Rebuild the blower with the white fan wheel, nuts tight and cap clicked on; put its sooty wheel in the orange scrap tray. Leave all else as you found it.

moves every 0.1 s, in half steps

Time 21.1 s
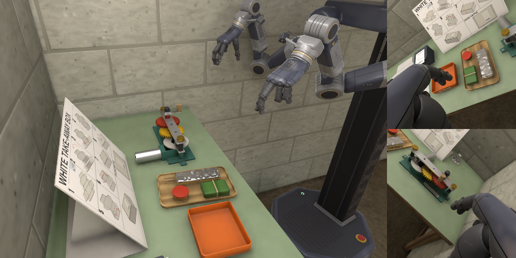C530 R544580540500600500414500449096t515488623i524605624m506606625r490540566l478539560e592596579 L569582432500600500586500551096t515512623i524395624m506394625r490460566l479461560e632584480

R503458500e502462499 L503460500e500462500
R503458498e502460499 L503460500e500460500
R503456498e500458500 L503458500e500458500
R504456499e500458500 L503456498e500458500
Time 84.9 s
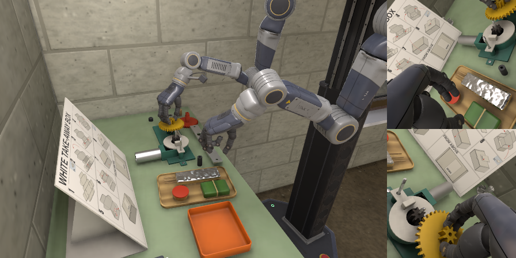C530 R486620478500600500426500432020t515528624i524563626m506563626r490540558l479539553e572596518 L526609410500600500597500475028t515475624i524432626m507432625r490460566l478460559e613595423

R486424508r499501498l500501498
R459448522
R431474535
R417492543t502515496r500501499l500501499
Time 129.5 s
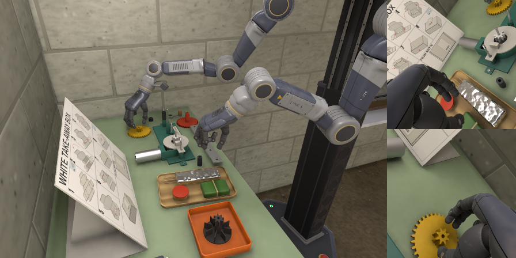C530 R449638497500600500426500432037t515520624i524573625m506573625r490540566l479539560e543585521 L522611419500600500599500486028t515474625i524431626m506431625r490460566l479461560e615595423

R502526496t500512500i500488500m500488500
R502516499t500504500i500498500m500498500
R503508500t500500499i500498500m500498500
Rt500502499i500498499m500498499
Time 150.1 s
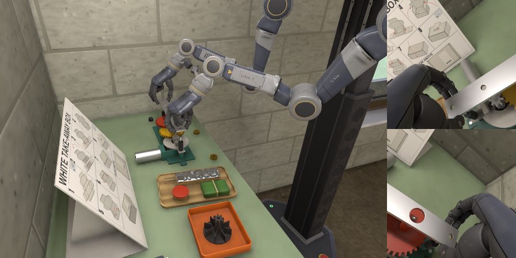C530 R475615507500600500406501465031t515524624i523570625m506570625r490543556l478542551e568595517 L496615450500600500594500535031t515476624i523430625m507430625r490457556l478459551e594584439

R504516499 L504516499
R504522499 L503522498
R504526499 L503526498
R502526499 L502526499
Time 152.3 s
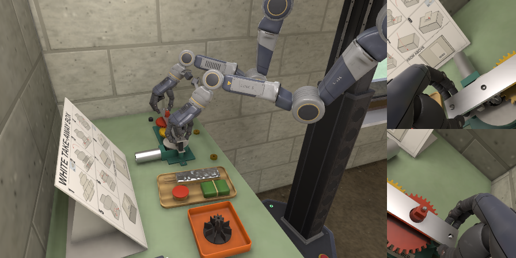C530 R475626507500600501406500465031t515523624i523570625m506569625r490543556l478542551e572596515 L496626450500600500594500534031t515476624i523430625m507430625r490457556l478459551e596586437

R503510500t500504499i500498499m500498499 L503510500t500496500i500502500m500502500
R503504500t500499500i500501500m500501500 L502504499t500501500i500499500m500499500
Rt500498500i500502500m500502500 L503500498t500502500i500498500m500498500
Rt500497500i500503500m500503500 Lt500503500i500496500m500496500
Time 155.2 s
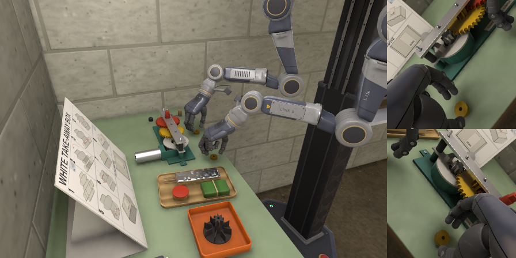C530 R511640496500600500424500435036t515522625i523572625m507573625r490540566l479539560e604593503 L527640451500600500600500500035t515478625i524428625m506428626r490460566l479461559e626597422

R501512502 L504514499
R502526503t500506500i500496500m500496500 L504528499t500495500i500504500m500505500
R501526502i500489500m500489500 L504528499t500494500i500510500m500506500
R503518500t500506500m500495500 L503518500t500494500i500510500m500506500
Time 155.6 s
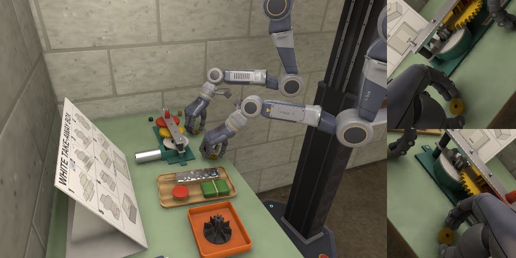C530 R511645496500600500424500435028t515525625i524569625m507569626r490540566l479539560e604593503 L527644451500600500600500500028t515475625i524432625m506432626r490460566l479461559e626597421

Rt500506500i500495500m500494500 L503508500t500495500i500505500m500506500
Rt500504499m500498499 Lt500495500m500505500
Rt501512497i499496499m499495498r500500498l500500498 Lt500494498i500502499m500502499
Rt502518494i499492497m499492496r500500497l501500497 Lt501489496i499506498m500504497r500500497l500500497
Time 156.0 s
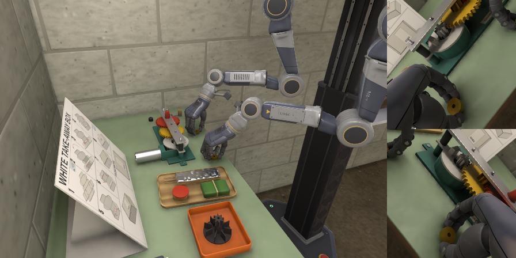C530 R511645496500600500424500436021t515528625i524565626m507564625r490540566l479539560e604593503 L527645451500600500600500500021t515472625i524436625m507435626r490460566l479461559e627597421

Rt501514496i499493498m499494498 Lt501484494i499508497m499507496l501500497
Rt501514496i499492498m500493498r500500497l501501497 L500500500t501485496r500500497
Rr500500497 Lt501485496i499508498r500500497l501499498
R501488502l501500498 L500496500r500500497l501500498
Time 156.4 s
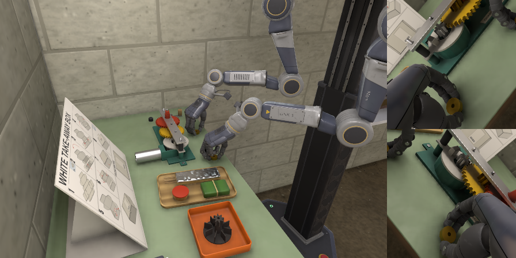C530 R511645496500600500424500435019t515530624i524564626m506564625r490540562l479540556e604593503 L527646451500600500600500500019t515471624i524437625m506436625r490460562l479461556e626597421

R500476500r500500497l500500498 L500490500t501484495m500508497l500500498
R496458501 L496470501500494500500r500500497l500500498
R492442503500498500500r500500497l500500498 L490450500500488500500i498508497l500500498
R488436507 L482440499500484500500t501483495r500499497l500499498
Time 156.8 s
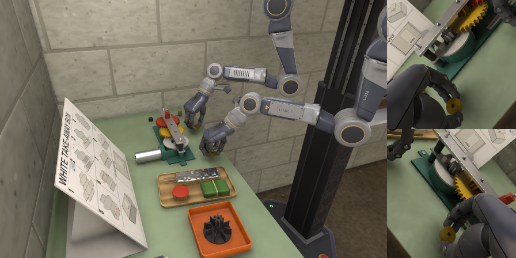C530 R510637496500600500424500435019t515529624i524564626m506564625r490540559l479540554e603594504 L526640451500600500600500504019t515470624i524437625m506435625r490460559l479460554e625597423

R483438508500498500500r500501498l500501498 L479442499500480500500i498509497l500499498
R479442506500496500500 L476442498500476500500t502483495
R476442508500494500500 L474442499500476500500t502482495m500509497r499499499l500499499e463490534
R472444509500494500500i499491497r499501499l500501499 L473444498500478500500l500499499
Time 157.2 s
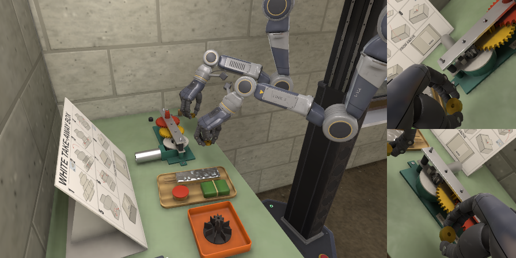C530 R505624498500600500426500433019t515529624i524564626m506563625r491541558l479541552e595596507 L520627451500600500598500521019t515470624i523437625m506435625r490459557l479459552e617595428

R468448511500496500500 L474452499500478500500r499499499
R464452512500494500500 L476464498500476500500
R461456515500494500500i498492498r500501499 L476476498500476500500
R454466515500492500500 L475484497498478501500t502482494r500498499
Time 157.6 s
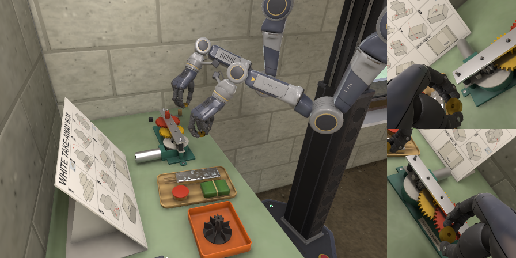C530 R497614501500600500429500430019t515529624i524564625m506563625r490542557l478542551e581597513 L514619450500600501593500538019t515470624i523437625m506435625r490458556l478458551e609592434

R448480517500490500500 L475488497498478501500
R445492520500490500500 L476494498500476500500
R445500520498492501500 L476498498500476500500
R449512519498492501500t502515496i499491497r500501499 L476498498500478500500
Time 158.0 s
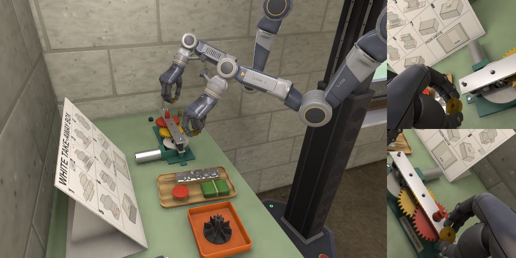C530 R485612505500600500434500425019t515529624i523564626m506563625r490542556l478542551e567595518 L508618450500600500585500553019t515470624i523437625m506435625r490457556l478458551e603588438

R453524518500492500500t502517495i499490497m500492497 L476500498500478500500
R463530514501494502500t502519494i499489496e472490519 L476500498500476500500
R473528508501496502500t502520494m500491497 L476500498498476501500
R488516504 L476500498500478503500
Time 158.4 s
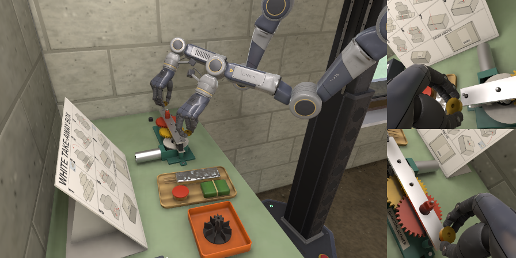C530 R476618508501600500438500422019t515529624i524564625m507563625r490543556l478542551e560593521 L502618450500600500574500567019t515470624i523437625m506435625r490457556l478458551e595583442

Rt502514496i498492498m499494498 L478500497501478502500
L479500496500480500500
L483500498500484500500
L492500499500490500500
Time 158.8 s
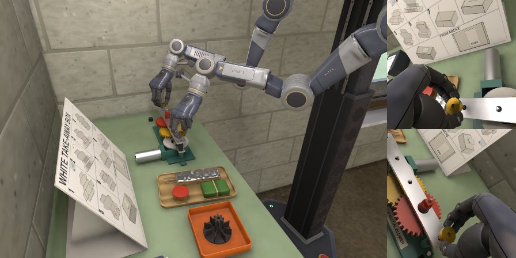C530 R475619508500600500438500422019t515529624i523564625m506563625r490543556l478542551e560593522 L497619450500600500563500577019t515470624i523437625m506435625r490457556l478458551e589578445

hold
hold
hold
hold
hold
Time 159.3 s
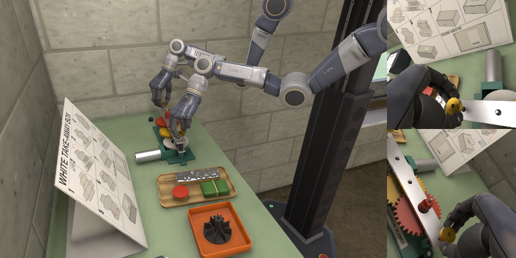C530 R475619508500600500438500422019t515529624i523564626m506563625r490543556l478542551e560593522 L496619449500600500562500578019t515470624i523437625m506435625r490457556l478458551e588577445

R502502499497500502500 L503504500501500502500
R502508499 L501508502501500504500
R503514500497500502500 L503514500
R503514500 L503514500
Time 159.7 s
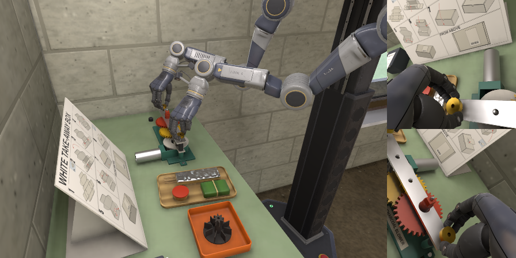C530 R475622508499600498438498422019t515529624i523564626m506563625r490543556l478542551e561593521 L496622450498600500562501578019t515470624i523437625m506435625r490457556l478458551e589578445

R502508499 L504510499
hold
hold
R504498499 L502498499
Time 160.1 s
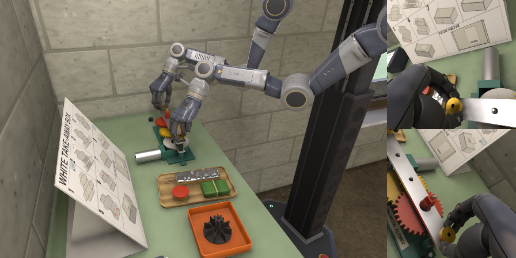C530 R475622508499600498438498422019t515529624i523564625m506563625r490543556l478542551e562593521 L496622450498600500562501578019t515470624i523437625m506435625r490457556l478458551e589578444

Rt501513497 Lt501483495
R503502498503502498500t500512497i499492498m500495498 L503502498500504497500t501485496i499508498m500508497
R502504499503508498500t500511497 L503504498500510497500t501486496
R502502499502520499500i499493498m501496498 L503502498499520498500m500507497
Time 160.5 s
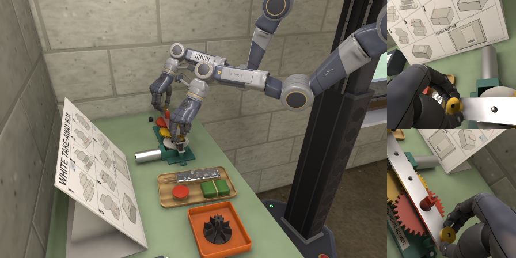C530 R475623508500600499436499423020t515528625i523563625m506563625r490543556l478542551e562594521 L496623450499600500565500576019t515470624i524437625m506436625r490457556l478458551e589579444

R503500498503536500500t501509498i499495499m500497499 L503500498499534498500t500490497i499506498m500505498
R502500499503552500500t501503500i500498500m500499500 L503502498500552500500t500496499i500502499m500502499
R503500498500560500500t501499500i500501500m499501500 L505500496500560500500t499500500i500499500m500499500
R511500482t501498500i500503500m500502500 L511498482500534500500t500501500i500497500m500497500
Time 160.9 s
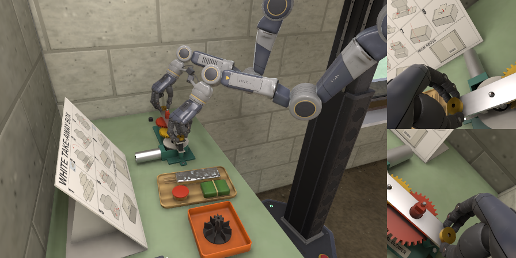C530 R475623508500600500412500453023t513527625i524564626m506564626r490543556l478542551e569596517 L497623449500600500588500547022t516472624i524435625m506435625r490457556l478458551e595584439

R521500469500500500500t501497500i500504500m500503500 L520498467500500500500t499503500i500497500m500496500
R535498481500482500500t501496500i500505500m500504500r500500501 L534498479500482500500t499503500i499497500m500495501
R541496504501482502500t500494500i500507500m500508500r500499502l501498503 L542498506501484502500t499507500i500493500m500494500r500502504l500501504
R516498528500504500500r500498506l500498505 L516496528500504500500l500501503
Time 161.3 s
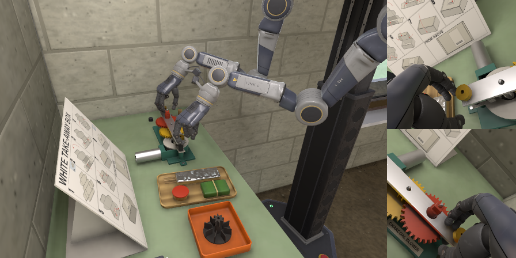C530 R481623505500600500416500446035t515522625i523571626m506573626r490542557l479540552e574597515 L503623447500600500584500554034t515477624i524427626m506429625r490458557l478459553e600587437

R485498539500528500500t500497500m500504499r500499504l500499504 L485498539500526500500i500496500m500497500r500502507l501502506
R477500553500538500500r500499506l500499502 L478498554500538500500l500500503
R484500558500536500500m499494498r500499505l500500502 L485498559500538500500r500500503l500500503
R477500533500510500500m499493498 L478498534502510499500i500507499r500500502l500500502
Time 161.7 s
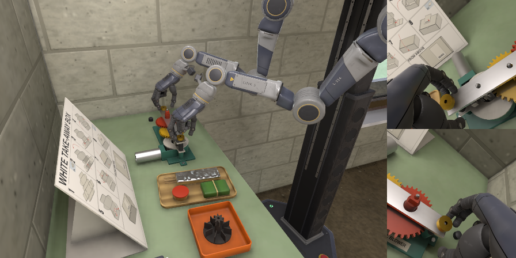C530 R477623514500600500406500466042t514520625i524579626m506575625r490540564l478539556e573597515 L498623455500600500594500534041t515479624i524425626m506421627r490459563l478460557e598586438

R470498493500480500500i498492499m500497500 L471498495503480500500m501508498r500500502
R494498452501464502500r500500501l501500502 L494498452501466502500i500501500m500505499r500500502
R526498432503462500500i500499500m500500501 L526500432500462500500m500501500r500500502l501500501e516510498
R548498458500462500500 L548498458500462500500
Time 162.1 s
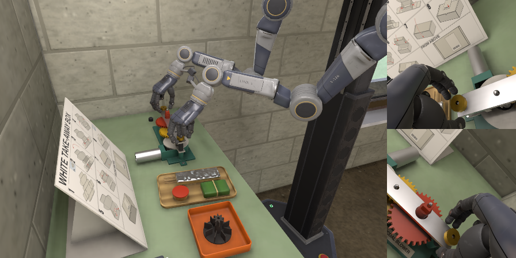C530 R478623505500600500418500443038t514520625i523573625m506573625r490540566l479539558e570596516 L499623446500600500582500557037t515480624i524427625m507428625r490459565l478460559e596585439

R548496501500468500500i501501500l500500501 L547498502500466500500m500499500r500501501
R513498530500494500500 L513498530498494501500l500501501
R478500540500524500500 L478498540498524501500
R470500550500540500500l500500501 L470498550500538500500
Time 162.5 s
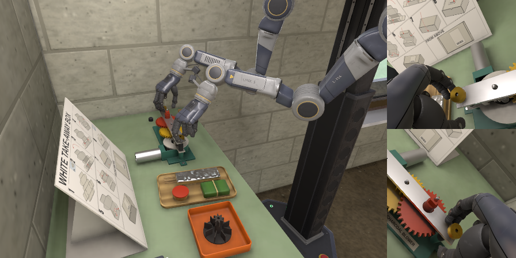C530 R479623509500600500417500444042t514520625i524574625m507580627r490540566l479539559e571596516 L500623450500600500583501556041t515480624i523420626m506427625r490460566l478461560e597585440

R477502555500538500500 L478500557502538499500i502507499
R473500528500510500500m499493498 L476498531502512499500i501507499
R472498489500480500500i498492499m500498499 L474498489500480500500i500502500m500507499
R501498452500466500500 L500496450501466502500m500504499
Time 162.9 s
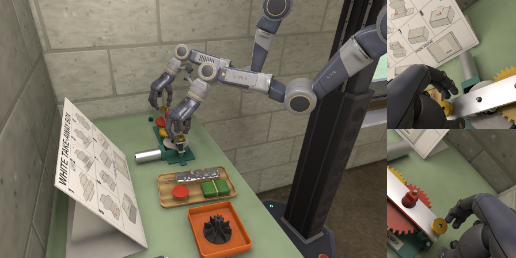C530 R473623512500600500417500444037t514520625i524573625m506572625r490540566l478539560e566595518 L495623454500600500583500556037t515480624i524428625m506427625r490460566l478461560e592581442

R537498436501464502500i499499500m501501501 L536500435501464502500i499499500m500501500
R553496464501462502500i500501500 L553500464500462500500
R546496508500466500500m500501500 L547498509500466500500i500499500m500499500
R510500533500494500500 L510498533498494501500
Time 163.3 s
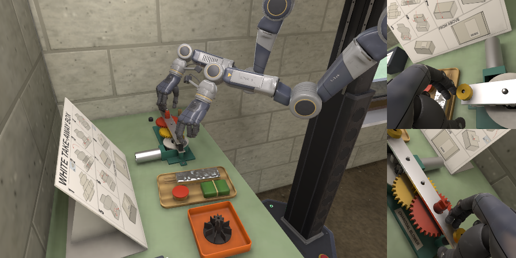C530 R482623507500600500433500425038t515520625i524573625m507574625r490540566l478539560e569596517 L504623449500600500567500575038t515480624i523427625m506427625r490460566l478461560e596584442

R474502538500524500500 L472498536498524501500
R463500544500538500500 L464498545500538500500
R470500550500538500500m498493499 L472500552502538499500i502507499
R471500525500516500500m499493499 L472498526502516499500i500507499
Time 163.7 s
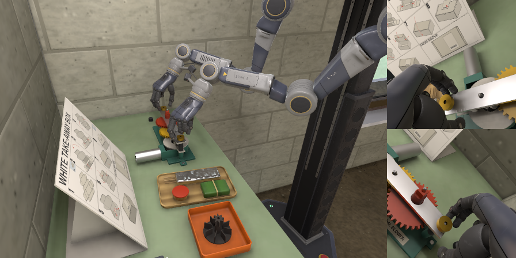C530 R475623514500600500419500442041t515520625i525579626m506574625r490540566l478539560e567595518 L497624455500600500581500558041t515480624i524427625m506421626r490460566l478461560e593582443

R475498487500490500500i498493500m500498500 L476496485500490500500i500502500m501508499
R506496452501472502500i499495500 L506496452501472502500
R544496439501466502500i500499500m500501500 L544500439501466502500i500499500m500501500
R557498466500470500500m500501500 L556500468500470500500i500499500
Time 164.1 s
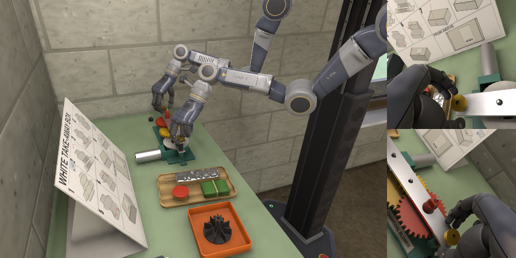C530 R478623506500600500432500426037t515520625i523572625m506573625r490540566l478539560e566595518 L500623447500600500568500574037t515480624i524427625m507428625r490460566l478461560e592582442

R546496508500482500500 L544498509500482500500
R506498531500506500500i500501500 L507498530500506500500
R471502535499528498500e490496513 L473500533500528500500
R461502545500538500500 L463498544500538500500
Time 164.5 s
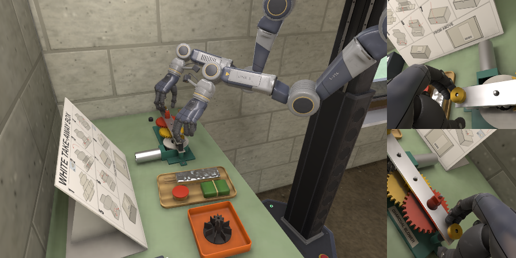C530 R478623510500600500427500431041t515520625i524574625m507579626r490540566l478539560e567595518 L500623451500600500573500569041t515480624i523421626m506427625r490460566l478461560e594582442

R469502551500538500500m499494499 L470500553500538500500i501507499
R473500523501518502500m499493499 L472498526500518500500i500507500
R476498485501494502500i499493500m500498500 L477498487500494500500i500502500m500507499
R508496451500476500500 L508496451501476502500i500499500e500500497
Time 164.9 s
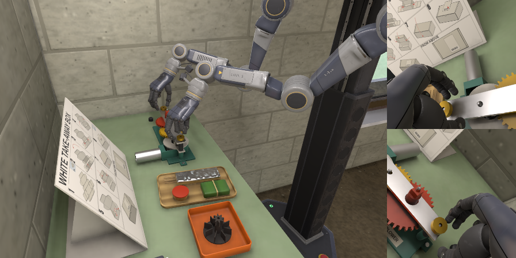C530 R473623512500600500423500436038t514520625i524573626m506572625r490540566l478539560e564594520 L494623453500600499577500564037t515480624i524428625m506427625r490460566l478461560e589579443

R544498439500468500500i500499500m500501500 L544500439501468502500m500501500
R556498468501470502500m500501500 L556500468501470502500i500499500m500499500
R544496509501480502500 L544498509500480500500
R506498531500504500500 L509498531499504498500
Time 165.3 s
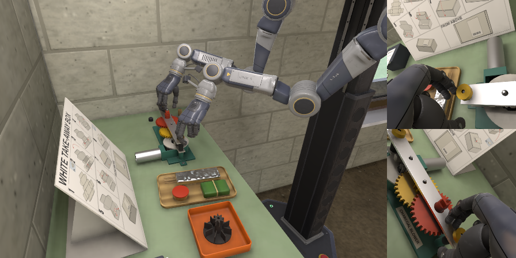C530 R482623507499600500436500424038t515520625i524573625m506574625r490540566l478539560e568595518 L504623449500600500564500577038t515480624i524426625m506427625r490460566l478461560e595583443

R473502533499526498500 L471498535499528498500
R461500545500540500500 L461498545501540502500
R469502551500538500500m498493499 L469500551501538502500i501507499
R471500525500518500500m499493499 L474500525500518500500i500507499
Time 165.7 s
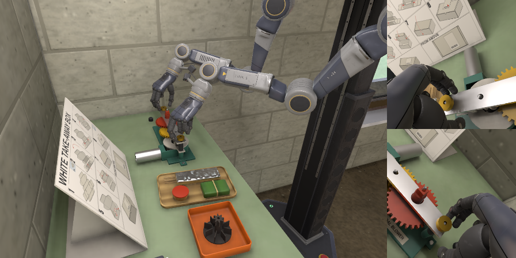C530 R475624514500600500420500440041t515520625i525578626m506573625r490540566l478539560e567595519 L496624456500600500580500560040t515480624i524427625m506422626r490460566l478461560e593581443

R476498485500494500500i498493499m500498500 L478498484500494500500i500501500m501507499
R508498451501476502500m500501500 L507496450501476502500m500504499
R544498439501468502500i500499500 L543498437501468502500m500501500
R557496466500470500500i500501500 L557498469500470500500
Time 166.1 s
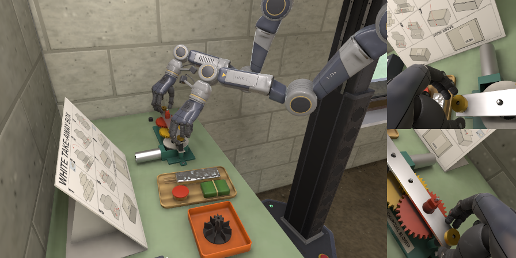C530 R478624506500600500432500427038t515520625i523573625m506573625r490540566l478539560e566595519 L500624447500600500568500573037t515480624i524427625m506427625r490460566l478461560e593582442

R546496508500480500500 L546498510500480500500
R506498531500504500500 L509500531500504500500
R471500535500528500500 L473500533500528500500
R461500545500540500500 L461498545500540500500
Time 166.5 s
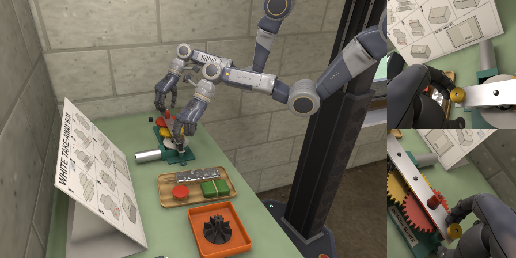C530 R478623510500600500427500431042t515520625i524574625m507580626r490540566l478539560e567595518 L500623451500600500573500569041t515480624i523420626m506427625r490460566l478461560e594582442

R468502550500538500500m499493499 L469500551500538500500i502507499
R471500525502518499500i499496500m500493499 L472498526500518500500i500507499
R475498487500494500500i499492500m500498500 L476498488500496500500i500501500m501507499
R495498464501484502500i500497500 L496496465501484502500
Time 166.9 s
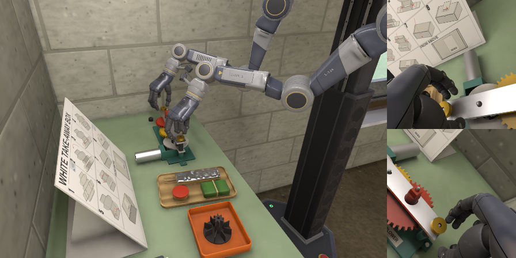C530 R472624513500600499423500437037t515520625i523573626m506572625r490540566l478539560e563594520 L494624454500600499578500563037t515480624i524428625m506427625r490460566l478461560e590579443

R518498461501484502500m500501500 L518498461503482500500m500501500
R521496474501488502500i500501500 L519498475501488502500m500499500
L511498492500496500500
hold
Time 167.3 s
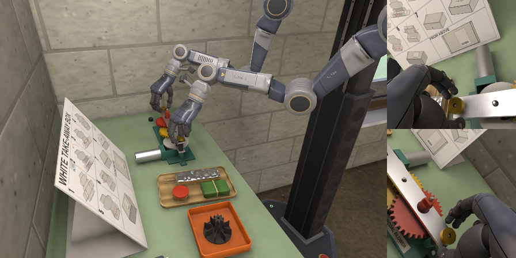C530 R475623508500600500427500432038t515520625i524573625m506573625r490540566l478539560e565594519 L497623449500600500573500568038t515480624i524427625m507427625r490460566l478461560e591581442

hold
L500500500
R503498498
L503498498
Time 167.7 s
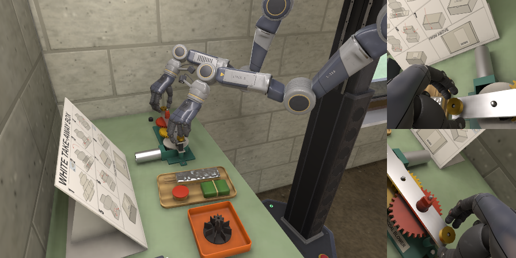C530 R475624508500600500427500432038t515520625i524573626m506573625r490540566l478539560e565594519 L496624449500600500573500568038t515480624i524427625m507426625r490460566l478461560e591581442

hold
hold
R504498499
hold
hold
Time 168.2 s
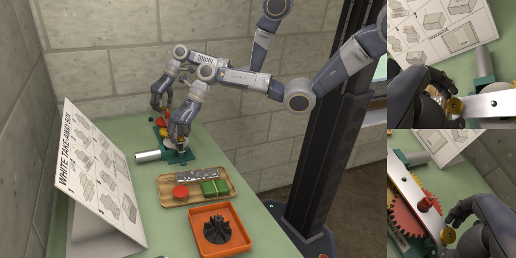C530 R475624508500600500427500432038t515520625i524573626m506573625r490540566l478539560e565594519 L496624450500600500573500568038t515480624i524427625m507426625r490460566l478461560e591581442

hold
R515500483500492500500 L515498483500492500500
R528500474500484500500 L529498473500484500500
R538498491500480500500 L538500491501480502500
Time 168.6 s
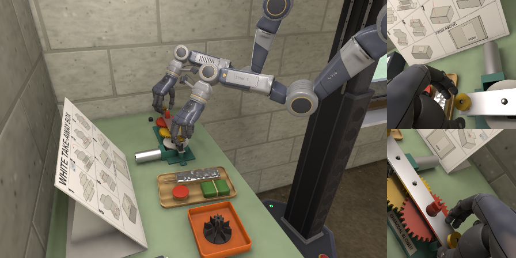C530 R479624505500600500433500426038t515520625i524573626m506573625r490540566l478539560e566595518 L500624446500600500568500574038t515480624i524427625m507426625r490460566l478461560e593582441

R536496518500484500500 L538498516500484500500
R506498531500506500500 L507498530500506500500
R474500532500528500500 L474498532500528500500
R463500544500540500500 L464498542500538500500e486488511
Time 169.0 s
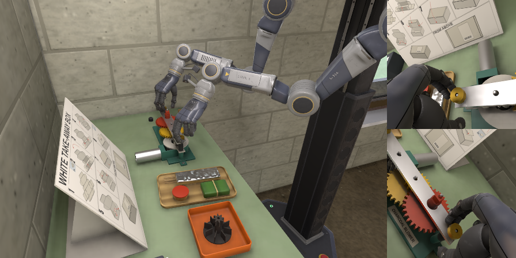C530 R478623510500600500427500431041t515520625i524573626m507579626r490540566l478539560e567595518 L500623451500600500573500569041t515480624i523421626m506426626r490460566l478461560e594582442

R469502549500538500500m498493499 L470500550500538500500i501507499
R471500525500518500500m499493499 L472500526501518502500i500507499
R476498485500492500500i499493499m500498500 L476498485501494502500i500502500m500508498
R508498448501474502500m500501500 L507496450500476500500i500499500m500504499
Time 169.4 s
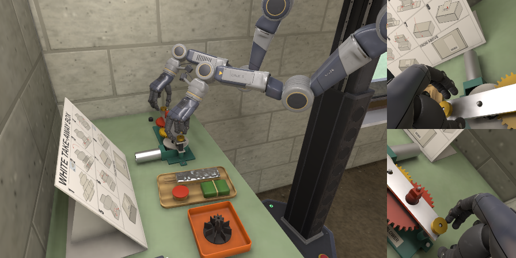C530 R473624512500600499423500436037t515520625i524573625m506572625r490540566l478539560e564594519 L494624453500600500577500564037t515480624i524428625m506427625r490460566l478461560e590579444

R543498437501468502500i500499500 L543498437500468500500m500501500
R556496468500472500500m500501500 L557500466501470502500i500499500
R546496510500480500500 L546498508501480502500
R507500532500504500500 L509498531500504500500
